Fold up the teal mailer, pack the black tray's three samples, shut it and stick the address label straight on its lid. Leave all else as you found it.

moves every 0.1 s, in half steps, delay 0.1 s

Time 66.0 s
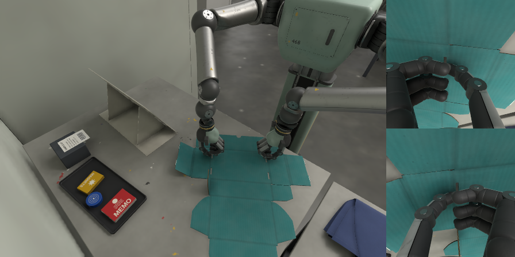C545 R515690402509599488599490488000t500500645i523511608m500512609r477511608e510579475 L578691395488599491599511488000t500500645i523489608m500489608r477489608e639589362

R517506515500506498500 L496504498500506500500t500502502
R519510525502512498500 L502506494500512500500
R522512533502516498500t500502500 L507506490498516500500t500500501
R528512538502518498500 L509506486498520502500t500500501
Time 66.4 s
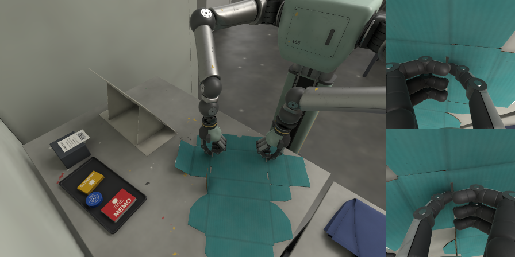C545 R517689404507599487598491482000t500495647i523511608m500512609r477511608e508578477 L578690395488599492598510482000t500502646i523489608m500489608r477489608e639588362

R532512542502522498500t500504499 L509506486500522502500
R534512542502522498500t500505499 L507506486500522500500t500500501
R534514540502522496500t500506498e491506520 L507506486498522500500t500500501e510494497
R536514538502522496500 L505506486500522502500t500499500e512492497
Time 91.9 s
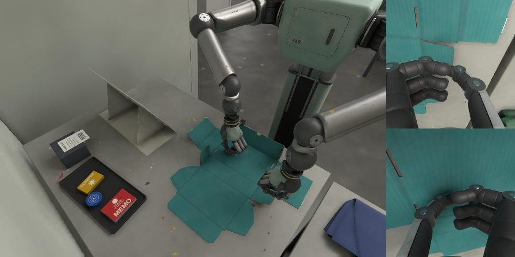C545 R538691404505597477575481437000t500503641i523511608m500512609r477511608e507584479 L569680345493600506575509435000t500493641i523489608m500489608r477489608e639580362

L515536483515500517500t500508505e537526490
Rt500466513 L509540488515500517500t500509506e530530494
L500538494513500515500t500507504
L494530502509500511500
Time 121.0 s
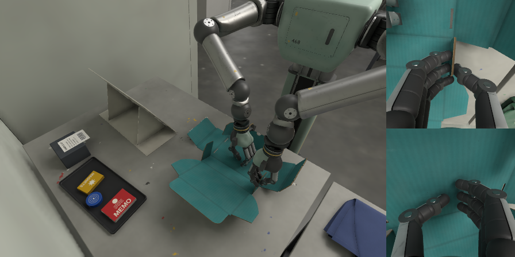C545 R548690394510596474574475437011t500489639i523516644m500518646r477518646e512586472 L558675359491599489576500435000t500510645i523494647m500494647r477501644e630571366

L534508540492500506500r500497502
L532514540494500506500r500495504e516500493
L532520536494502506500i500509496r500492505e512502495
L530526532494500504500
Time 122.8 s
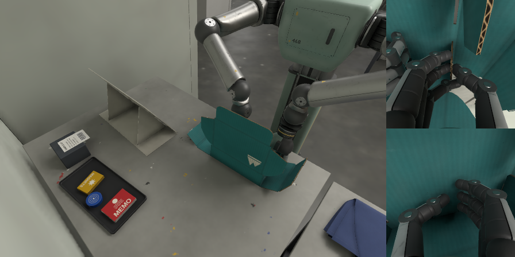C545 R549690394510596474574475437011t500489639i523516644m500518646r477518646e512586471 L570680375474592470576500435000t500509644i523493648m500494647r477514636e639572362

R504446502e496462506 Li500517492m500515493r500493506e496518500
R502410500500502504500t500492503i500502501m500501500r500501500e493438510
R498402508502502506500e498436508
R493428516503500510500t500497501e502446504
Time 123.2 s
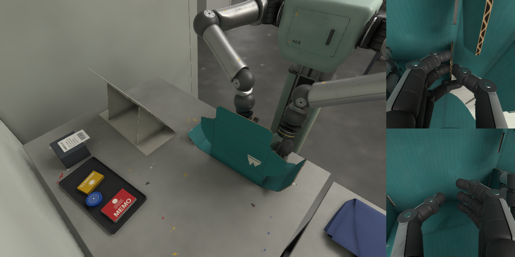C545 R549677395508596474574477437020t500481644i523518646m500518646r477518646e511579473 L570680375474592471576501435000t500508644i523493648m500494647r477515635e639573362

R493470512504498508500e504474498
hold
hold
hold
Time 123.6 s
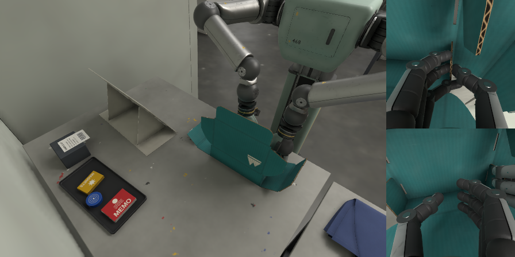C545 R548670397504597476575482437022t500479645i523518647m500519646r477519646e511572473 L570680375474592471576501435000t500508644i523493648m500494647r477515635e639573362

R500500500 L500500500500500500500
hold
Li500514493m500517492r500496503
Li500512494r500499501
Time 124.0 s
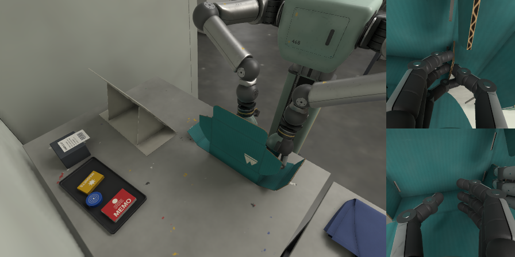C545 R548670396504597476575482437022t500479645i523518647m500519646r477519646e511572473 L569680374473592471576502435000t500508643i523496647m500493647r477512638e640572362

hold
hold
R497488512502500508500 L504518504500502496500
R492474530507500518500 L506532506500502492500
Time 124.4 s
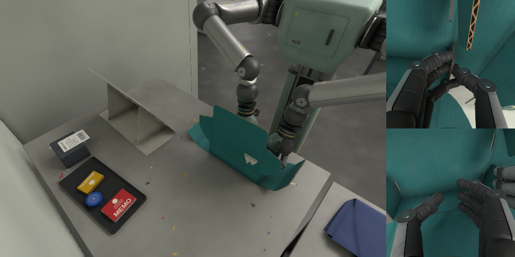C545 R548670397503597476575482437022t500479645i523519647m500519646r477519646e511572473 L569680374473592471576501435000t500508643i523496647m500493647r477513637e640572362

R486466541511500527500 L506536506502502492500i500514493m500516493r500494504
R479468547512500533500 L504534506
R479472547512498535500e538444472
R477472549514498535500e552424467
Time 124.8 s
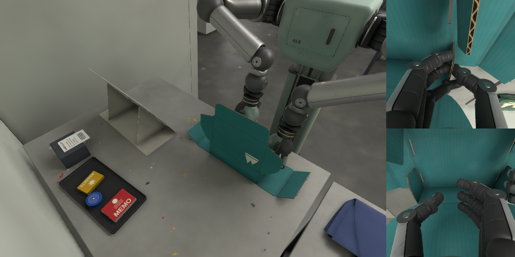C545 R544663406482597483577503437022t500479645i523519647m500519646r477519646e515564471 L570681375475592471576500435000t500508643i523496647m500493647r477515636e639573362

R479472549514498535500e562422465
R479470551514498535500e568434464
R479472551514498535500e574440464
R477472551514498535500e586440463
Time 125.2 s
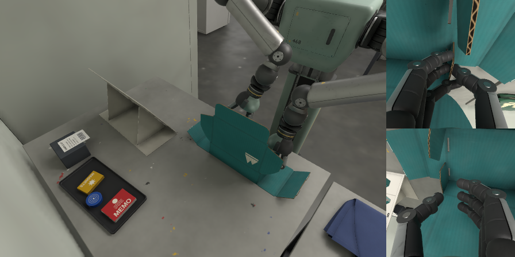C545 R539657418458590492574529440022t500479645i523519647m500519646r477519646e527548464 L570681375474592471576500435000t500508643i523496647m500493647r477515636e639573362

R479482549514498535500e588456461
R481496547514500533500e589480455
R486522531509500523500e562510457
R493548514503500510500e528538461
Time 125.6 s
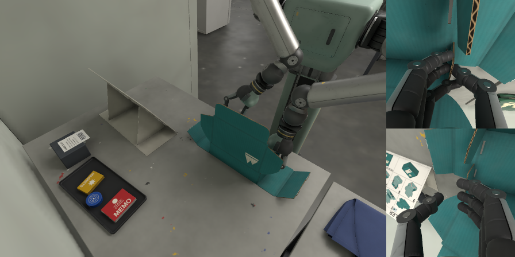C545 R534654429436577499565553445022t500479645i523519647m500519646r477519646e546539456 L570681375474592471576500435000t500508643i523496647m500493647r477515636e639573362

R496558504502500502500e510548468
R498548500e493546480
R496532496502500498500e482536491
R490518493504502496500e484520499
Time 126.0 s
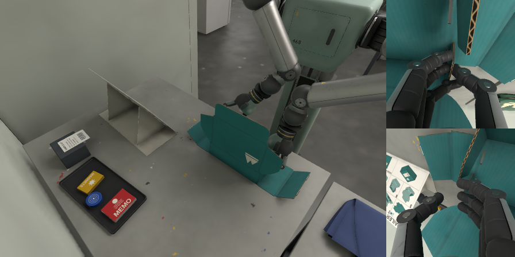C545 R534665429435576501563555445022t500479645i523519647m500519646r477519646e549548449 L570681375474592471576500435000t500508643i523496647m500493647r477515636e639573362

R485512487506506494500
R483510485508508492500
R483510483511510489500
R481512483513512487500
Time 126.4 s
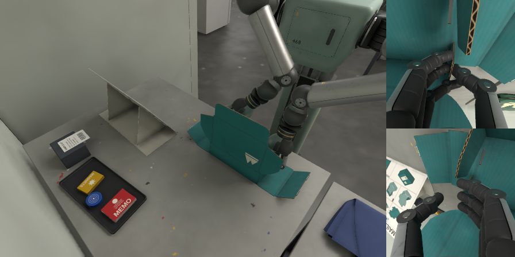C545 R531668426438578508563555445022t500479645i523519647m500519646r477519646e546551449 L570681375474592471576500435000t500507643i523496647m500493647r477515636e639573362

R479514483515512487500
R481514485515514487500
R483516487515514487500
R483516487513512487500
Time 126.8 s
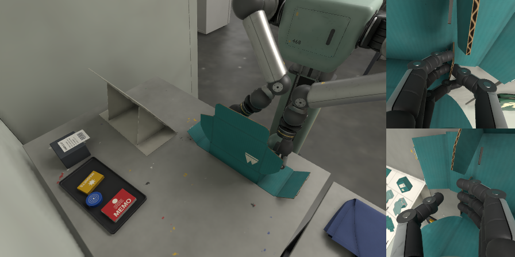C545 R528671423448582523563555445022t500479645i523519647m500519646r477519646e543555449 L570681375474592471576500435000t500508643i523496647m500493647r477515636e639573362

R485514487513510489500
R487512489511510491500
R490512493508506492500
R492508496504502496500
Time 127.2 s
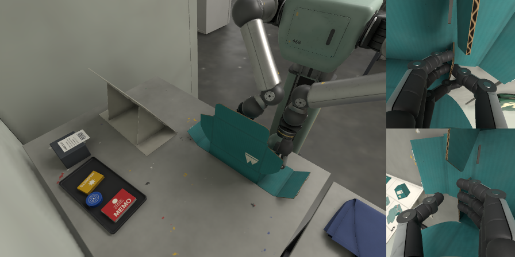C545 R525674420457584534563555445022t500479645i523519647m500519646r477519646e543561447 L570681375474592471576500435000t500507643i523496647m500493647r477515636e639573362

R494506498
R496502500500502500500
hold
hold
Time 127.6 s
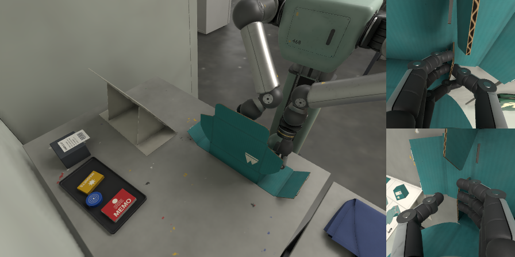C545 R524674420458584536563555445022t500479645i523519647m500519646r477519646e544563446 L570681375474592471576500435000t500507643i523496647m500493647r477515636e639573362

R498502502
hold
R496502502
R494502502
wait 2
R498474500
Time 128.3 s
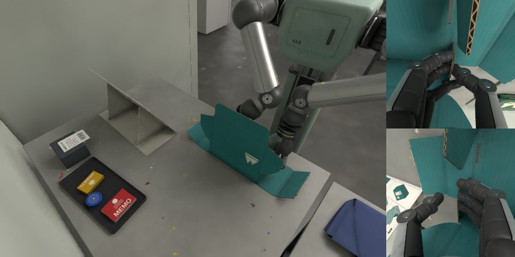C545 R524674420458584535563555445022t500479645i523519647m500519646r477520646e544563446 L570681375474592471576500435000t500507643i523496647m500493647r477515636e639573362

R502448500498498500500e503456510
R511442513492494506500e499440520
R521448527485488513500
R522458539481484519500
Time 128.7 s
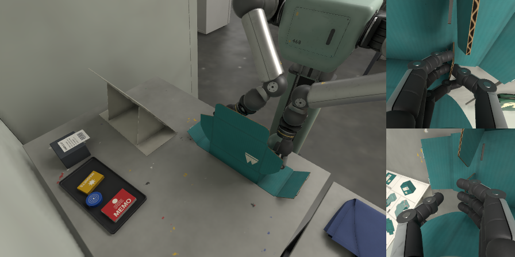C545 R526664422454584530563554445022t500479645i523519647m500519646r477519647e543554449 L570681375474592471576500435000t500507643i523496647m500493647r477515636e639573362

R522466543477482521500
R524474543477482521500
R524484541479484519500e530468502
R514512529485488513500e533492486
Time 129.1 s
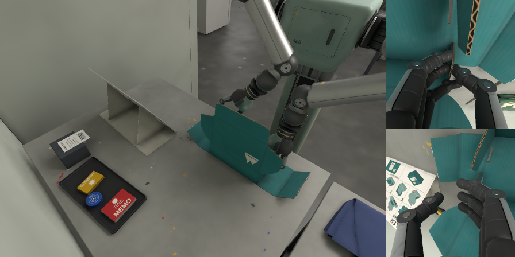C545 R531657431439579509562554444022t500479645i523519647m500519646r477519647e543544455 L570681375474592471576500435000t500507643i523496647m500493647r477515636e639573362

R505536512494494506500
R500530502
R498512502
hold
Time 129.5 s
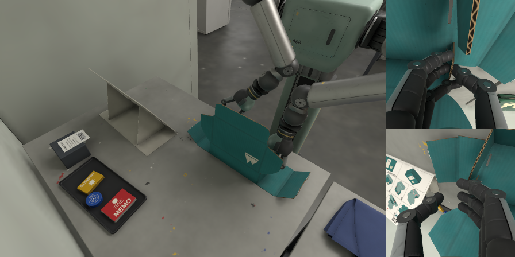C545 R532662433435576502562554444022t500479645i523519647m500519646r477519647e547545451 L570681375474592471576500435000t500507643i523496647m500493647r477515636e639573362

hold
hold
hold
R498500498
R498498498
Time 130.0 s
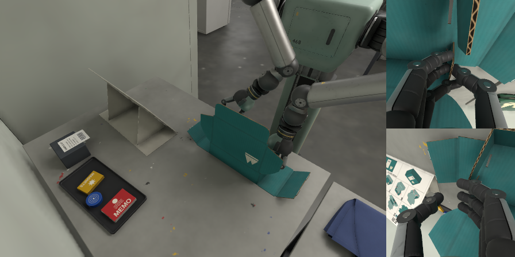C545 R532662433436576503562554444022t500479645i523519647m500519646r477519647e547545451 L570681375474592471576500435000t500507643i523496647m500493647r477515636e639573362

hold
hold
hold
R496516502
R494530502500502500500
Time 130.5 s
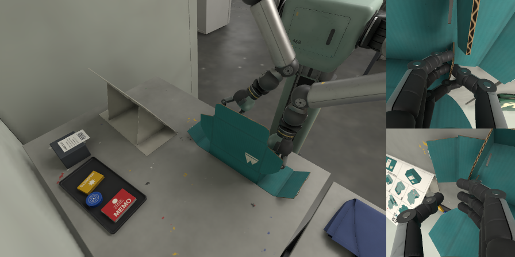C545 R532662433436576503562554444022t500479645i523519647m500519646r477519647e547545451 L570681375474592471576500435000t500507643i523496647m500493647r477515636e639573362

R490528497502504498500
R488516491504504496500
R485510489506506492500
R483510487511510491500
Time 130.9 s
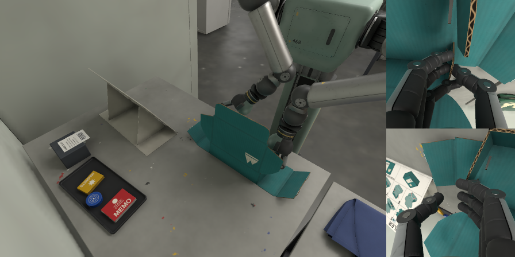C545 R531666432437577505562555443022t500479645i523517646m500519646r477519647e546549450 L570681375474592471576500435000t500507643i523496647m500493647r477515636e639573362

R483514485513512489500i500504501
R483514483513512487500
R483516485513512485500i500506501
R483518487515512487500
